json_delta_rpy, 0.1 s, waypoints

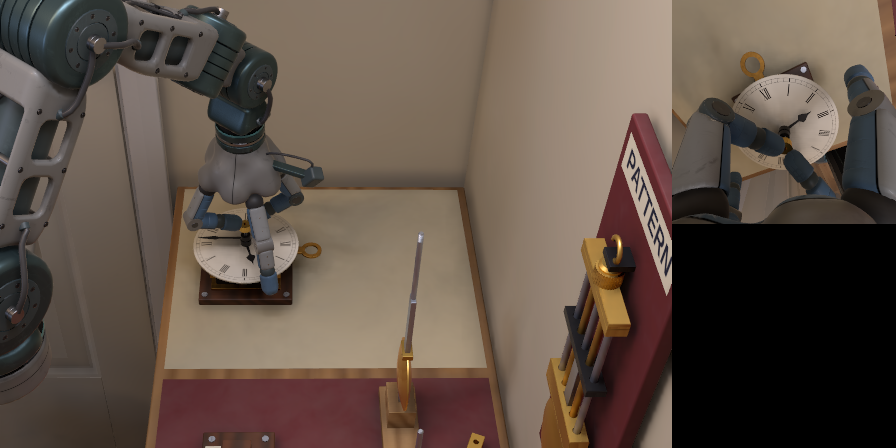R 384 301 815, 0 1 -100, -83 -56 -1, 7, tips 0 -13 127, 97 0 156, 0 13 127, -98 0 156. Camera 685 -618 1768, -14 70 -70, 97 22 3

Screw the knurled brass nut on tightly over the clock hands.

{"arm": {"position": {"x": 0.0, "y": 0.0, "z": -4.4}, "rotation": {"roll": 0.0, "pitch": 0.0, "yaw": -0.1}, "grip": 0.00, "thumb": {"thumb_x": 0.0, "thumb_y": 2.1, "thumb_z": -2.0}, "index": {"index_x": -0.4, "index_y": 0.0, "index_z": 0.2}, "middle": {"middle_x": 0.0, "middle_y": -5.9, "middle_z": -4.9}, "ring": {"ring_x": 0.0, "ring_y": 0.0, "ring_z": 0.1}}}
